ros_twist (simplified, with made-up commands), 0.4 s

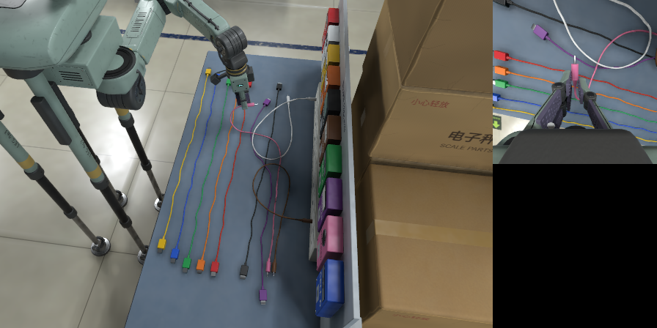R 569 124 100, 14 4 -99, 27 -96 0, 11. Base. Camera 693 -717 975, -8 56 -82, 99 14 0

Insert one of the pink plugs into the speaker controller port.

twist: {linear: {x: 0.017, y: -0.197, z: 0.001}, angular: {x: 0.00, y: -0.01, z: -0.46}}
gripper: {position: 0.000}
cmd_vel: {linear: {x: 0.000, y: 0.000}, angular: {z: 0.000}}
